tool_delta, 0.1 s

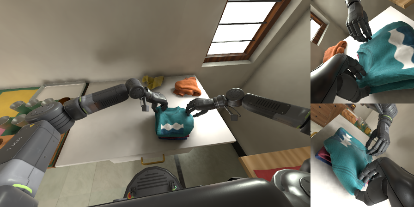R 215 508 335, -30 95 4, -94 -31 12, 23, tips 15 28 125, 21 66 125, 4 66 125, -12 65 122, -28 68 109. L 29 490 356, 7 100 2, -95 7 -31, 24, tips 15 -27 124, 21 -68 125, 4 -66 125, -13 -67 122, -28 -68 109. Base. Head -8 48. Camera 1378, 0 77 64, 100 0 0

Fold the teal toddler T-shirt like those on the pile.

R500500500500500500491t500504500i500495500m500495500r500495500l500495500 L500500500500500500492t500497500i500503500m500505500r500505500l500505500 B500500500
